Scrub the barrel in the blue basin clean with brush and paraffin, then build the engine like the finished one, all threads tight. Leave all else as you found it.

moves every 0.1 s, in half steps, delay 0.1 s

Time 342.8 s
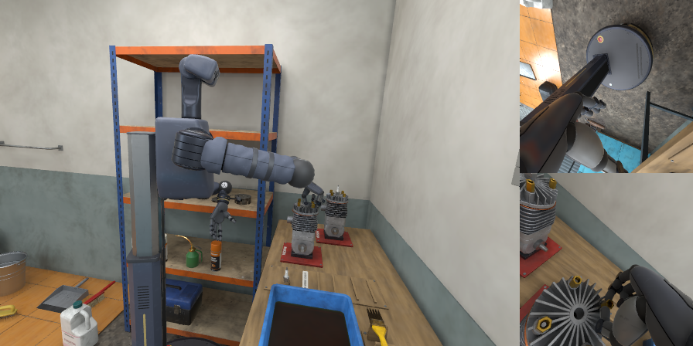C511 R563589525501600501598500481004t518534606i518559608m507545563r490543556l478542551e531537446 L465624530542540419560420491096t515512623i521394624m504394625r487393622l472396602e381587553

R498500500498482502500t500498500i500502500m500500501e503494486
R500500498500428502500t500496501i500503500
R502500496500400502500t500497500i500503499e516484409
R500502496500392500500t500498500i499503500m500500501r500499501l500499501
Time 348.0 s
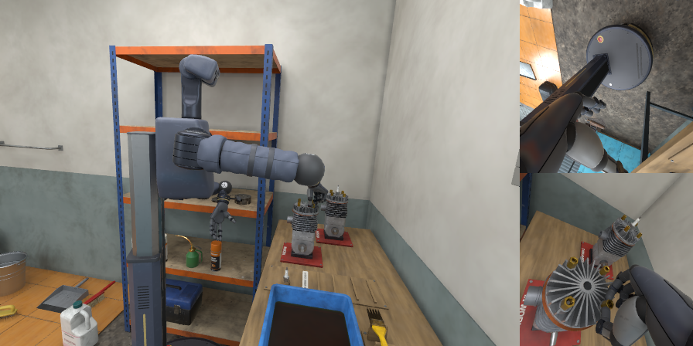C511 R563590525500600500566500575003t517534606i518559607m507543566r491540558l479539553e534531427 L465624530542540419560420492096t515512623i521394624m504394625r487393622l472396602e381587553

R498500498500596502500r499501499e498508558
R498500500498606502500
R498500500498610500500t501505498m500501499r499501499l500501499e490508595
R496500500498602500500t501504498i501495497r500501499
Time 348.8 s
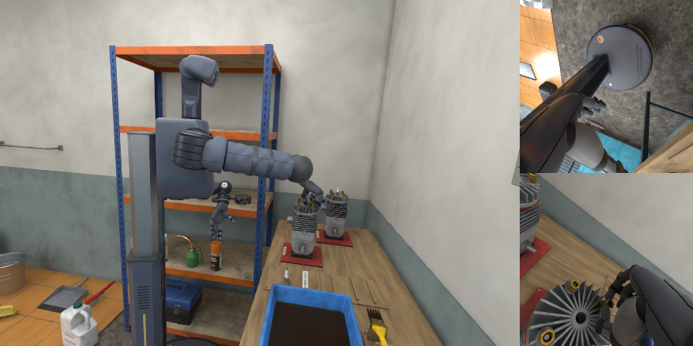C511 R563590525500600500598500479004t518533606i518560608m507544564r490541557l478540552e531534451 L465624530542540419560420492096t515512623i521394624m504394625r487393622l472396602e381587553

R500502496498394502500t500497500i500504500m500500501r500500501
R500500498500392500500m500500505r500500502l501499504e508486416
R500500500502402500500m500500506r500501504l501499503
R500498500500412502500m500500506r500500504e502480454
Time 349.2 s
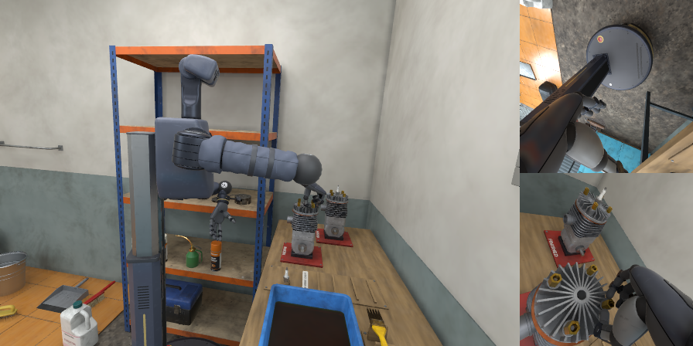C511 R563590525500600500585500552009t518529606i518564608m507543567r490541559l479539554e534532434 L465624529542540419560420491096t515512623i521394624m504394625r487393622l472396602e381587553

R500498502500418502500m500500505l500501503
R502498502502424500500r500500502l500500504
R504500500502428500500r500500502
R502500500502430500500t500505500i500495500m500501501r500499503
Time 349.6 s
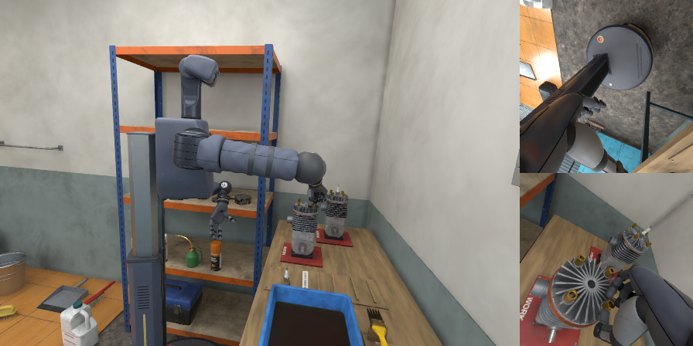C511 R563590525500600499541500591009t518529606i518564608m507543573r490541563l478539558e534530427 L465624530542540419560420492096t515512623i521394624m504394625r487393622l472396602e381587553

R500500500500428500500
R500500502500428500500r500500502
R500498502502438500500i500498500e494536536
R498500502502464500500t499499499i500498499
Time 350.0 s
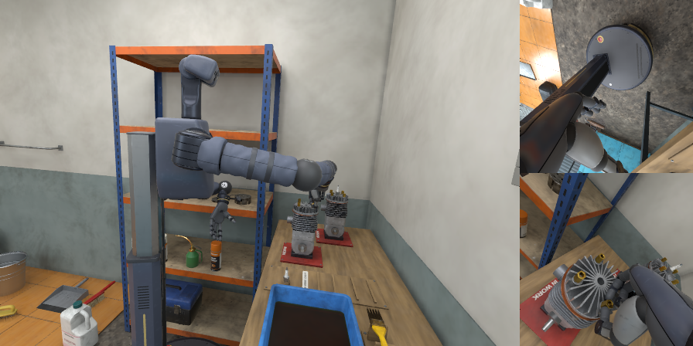C511 R563590525500600500489500599004t518533607i518560608m507544574r490540566l478539559e533535430 L465623529542540419560420491096t515512623i521394624m504394625r487393622l472396602e381587553

R500502500t500502498i501496498m500500498r500500498l501500499
Rt500505497i501494497m500500497r500500497l501500497
Rm500500497r500500497
Rt500505498i501494497m500500497r500500497l501500497
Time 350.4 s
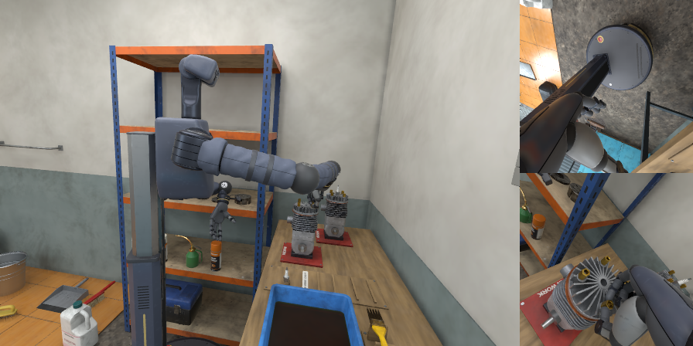C511 R563590525500600501479499598004t518533606i518559607m507544572r490540564l479539558e532538433 L465623530542540419560420491096t515512623i521394624m504394625r487393622l472396602e381587553

R500500500498500500500t500503499i501496498m500500497r500500497
Rt499502499m500500497r500500497l500500498
Ri500496499m500500497l500501498
R500500500500512500500i500497499r500501498l500501499
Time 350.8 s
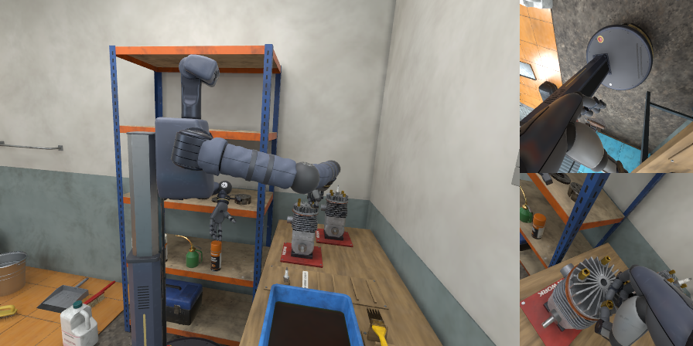C511 R563590525500600500479500598003t519533606i519559608m507544568r490540561l479539555e533538434 L465624530542540419560420491096t515512623i521394624m504394625r487393622l472396602e381587553

R502502500500542500500
R502502498500564500500t500501499r499501500
R500500498500572500500m500500501
R502500498500576500500t500502499i501496498e503478482
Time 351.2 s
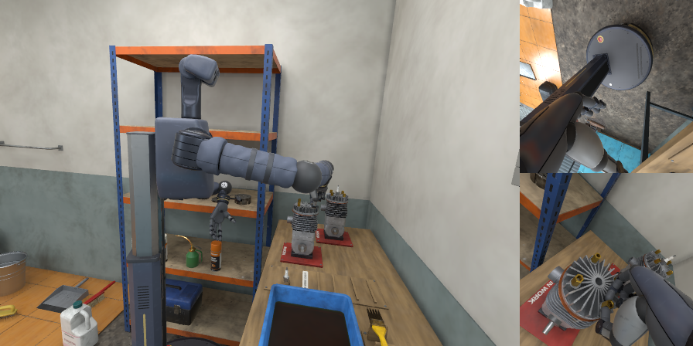C511 R563590525500600500514500599003t518533606i518559608m507544566r490541559l479540554e533536428 L465623530542540419560420492096t515512623i521394624m504394625r487393622l472396602e381587553

R502500498500576500500m499500500r500501499l500501500
R500500498500578500500t500503499i501495498m500500499l500501499
R500500498500582500500m500501498r500501498
R498500498500588500500m500501498l500500499
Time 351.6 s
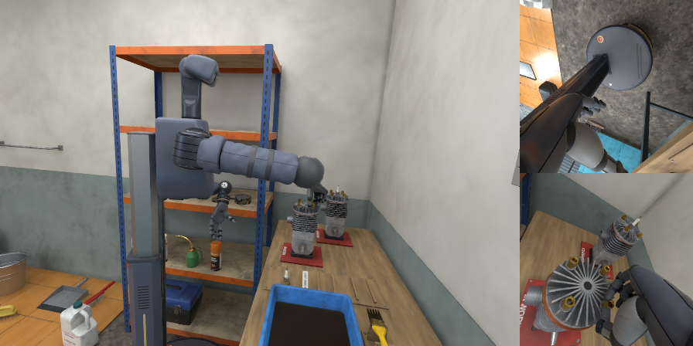C511 R563590525500600500566500575002t518534606i519558608m506544566r490542559l478541553e533533427 L465624530542540419560420492096t515512623i521394624m504394625r487393622l472396602e381587553

R498500498500598500500
R498500498500606500500t500502499i500496498
R498500498500608500500t500501499m500500501e490510591
R498500498500602500500t500501500i500497499r500500501
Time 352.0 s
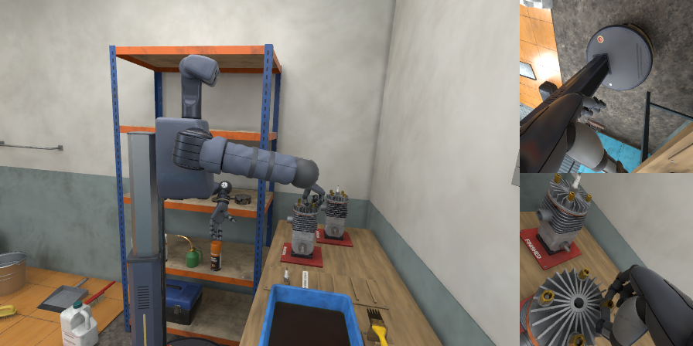C511 R563590525500600501599500510003t518534606i518558608m506545565r490542558l478541552e533535438 L465624530542540419560420491096t515512623i521394624m504394625r487393622l472396602e381587553

R496500500498564500500i500499500m500500501r500500501
R498500500498516500500t500499500i500501500m500500499r500500499
R498502498500458502500t500498500i500502500m500500499r500500499
R500502498500414502500t500496500i500503499e517482421
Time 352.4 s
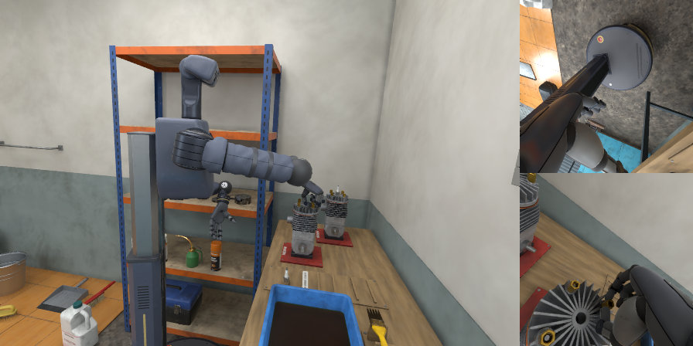C511 R563590525500600500598500478004t517533606i518560608m506545565r490542558l478541552e531537451 L465624530542540419560420492096t515512623i521394624m504394625r487393622l472396602e381587553

R500500498500394500500i500503500
R500498500500392500500
R500498502502400500500i500503500m500499504r500500502l500499502
R500498502502406500500m500500506r500500504l500499504e502480448
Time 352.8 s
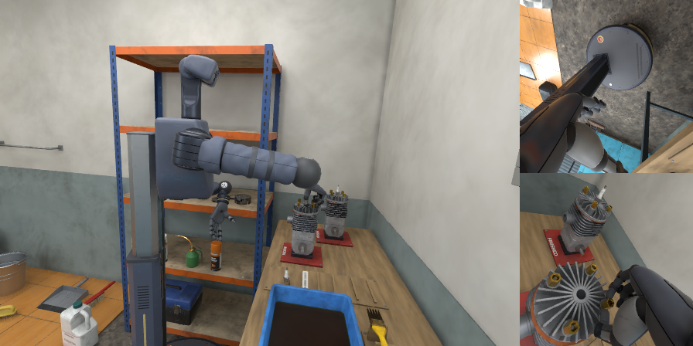C511 R563590525500600499586501552009t517529606i518563608m506545565r490542558l478541552e533534434 L465623529542540419560420491096t515512623i521394624m504394625r487393622l472396602e381587553

R500500500500414500500m500499507r500499503l500499503
R502496502502422500500m500500505r500500502
R502498502502426502500r500500502l501500502
R502500500502428502500t500505500i500495500m500500502r500499505l501499504
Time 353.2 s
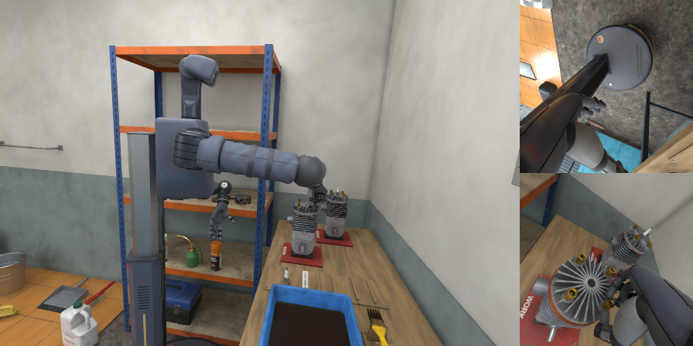C511 R563590525500600499539501592010t518529606i518565608m506544573r490541561l478540556e533532426 L465623530542540419560420491096t515512623i521394624m504394625r487393622l472396602e381587553

R500500502502426500500
R500500502502424500500i500495500
R500498502502444500500t500498500i500499500
R500500502500474500500t500500498i500498498m500500499r500500499l500501499e495518520
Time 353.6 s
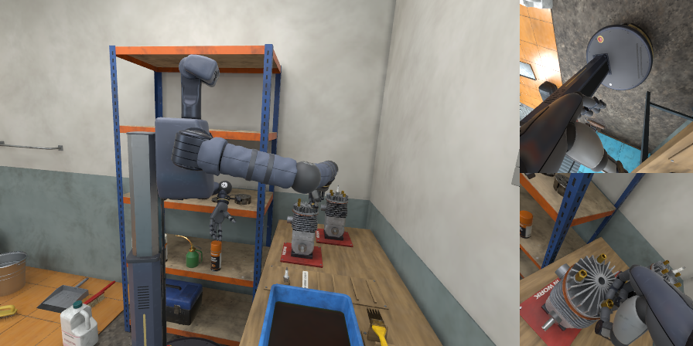C511 R563590525499600500486500599004t518533607i518560608m506543574r490540566l479539560e533537431 L465623529542540419560420491096t515512623i521394624m504394625r487393622l472396602e381587553

Rt501503497i501496497m500500497r500500497l501500498
Rt501506497i501495497l501500497
R500500500500500498500m500500497r500500497l501500497
Rt500506499i501494498m500500497r500500497
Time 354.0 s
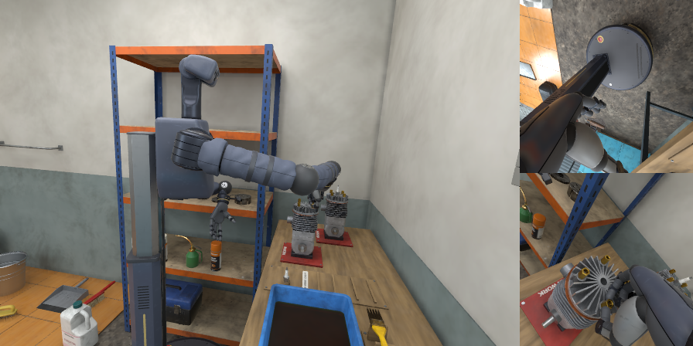C511 R563590525500600500480500598003t518534605i518559607m506544571r490540563l479539557e532540434 L465623530542540419560420491096t515512623i521394624m504394625r487393622l472396602e381587553

Rm500500497r500500497l501500498
Rt500506498m500500497r500500497l500500498
Ri501493497m500500497l500500498
R498500498i501494497m500500497r500501497l500500498
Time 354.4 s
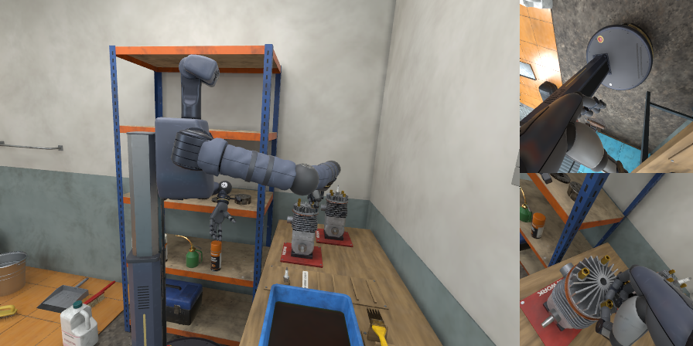C511 R563590525500600500480500598002t518534606i518558607m507544567r490540560l479539554e532540434 L465623530542540419560420491096t515512623i521394624m504394625r487393622l472396602e381587553

Rt501512493i502488493m500501498r500501498l500501499
Rt502520488i504481487
Rt503523485i505478484m500501499r499501499l500501499
Rt503524484i505477483m500501498l500501499
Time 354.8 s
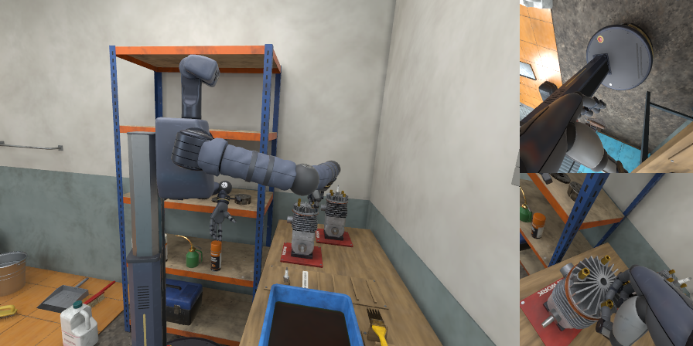C511 R563590525500600500480500598002t518534606i518558607m507544565r490541558l479540553e532540434 L465624530542540419560420492096t515512623i521394624m504394625r487393622l472396602e381587553

Rr500501499
Ri505477483r500501499l500501499
hold
hold
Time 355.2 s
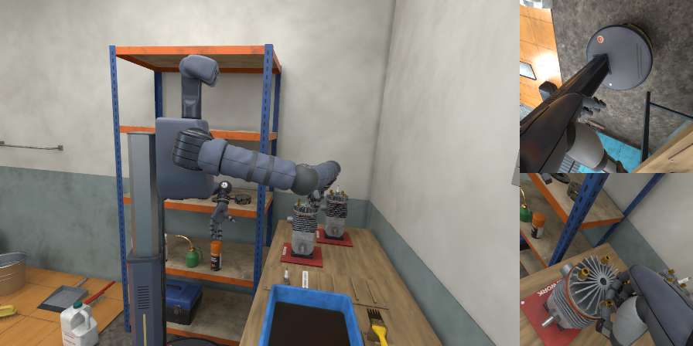C511 R563590525500600500480500598002t518535606i519558608m507545563r490542557l478541551e532539434 L465624530542540419560420491096t515512623i521394624m504394625r487393622l472396602e381587553

R498500500500518500500
R498500498500544500500
R498500498500562500500
R498500498500566500500
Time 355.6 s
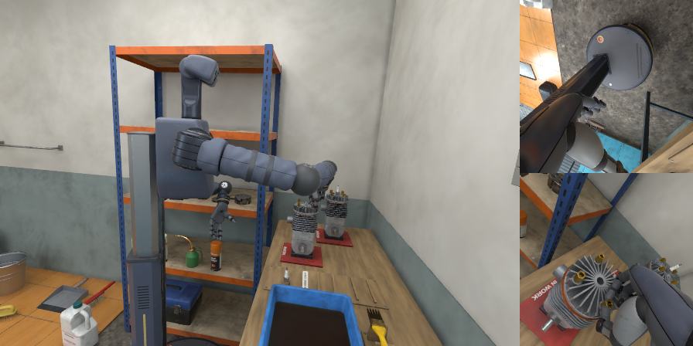C511 R563590525500600500501500600002t518535606i519558608m507545563r490542556l478541551e532539430 L465624530542540419560420491096t515512623i521394624m504394625r487393622l472396602e381587553

R498500498500568500500
R498500498500568500500
R498500498500562500500
R498500498500554500500e503492512
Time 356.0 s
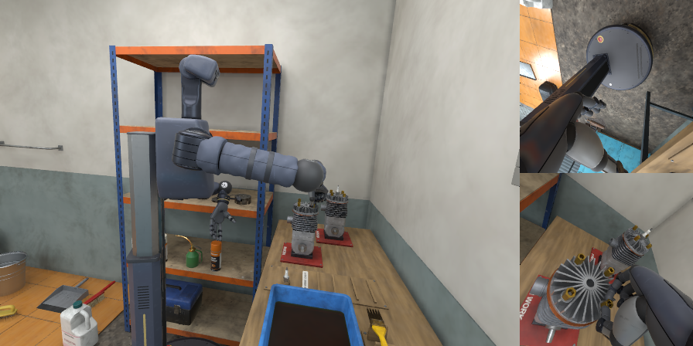C511 R563590525500600500544500590002t518535606i519558608m507545563r490542556l478541551e533535425 L465624530542540419560420492096t515512623i521394624m504394625r487393622l472396602e381587553

R498500498500548500500
R498500498500546500500
R498500498500546502500
R498500498500548502500
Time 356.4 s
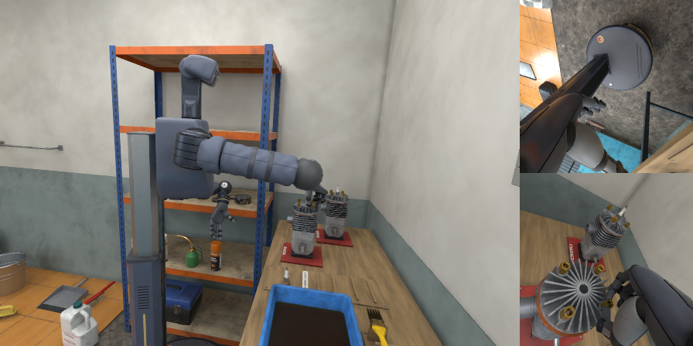C511 R563590525501600501574499567002t517535606i519558608m507545563r490542556l478541551e533534428 L465624530542540419560420492096t515512623i521394624m504394625r487393622l472396602e381587553

R498500498498548500500e501496534
R498500498498546500500
R498500498500534500500
R498500498500516500500
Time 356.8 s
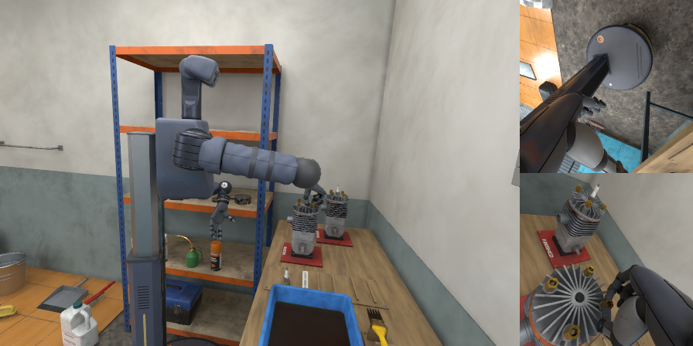C511 R563590525500600500594499535002t517535606i519559608m507545563r490542556l478541551e533535434 L465624530542540419560420492096t515512623i521394624m504394625r487393622l472396602e381587553

hold
hold
R498500498498504502500
R498500498498514502500
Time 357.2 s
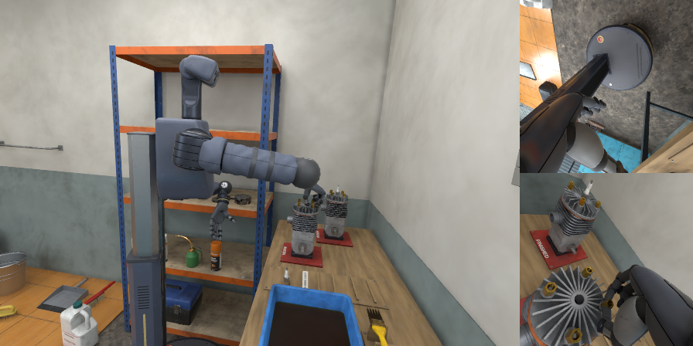C511 R563590525501600501595499531002t516535606i519559608m507545563r490542556l478541551e533535435 L465624530542540419560420491096t515512623i521394624m504394625r487393622l472396602e381587553

R498500498500526500500
R498500498500532500500
R498500498500534502500
R498500498500534502500
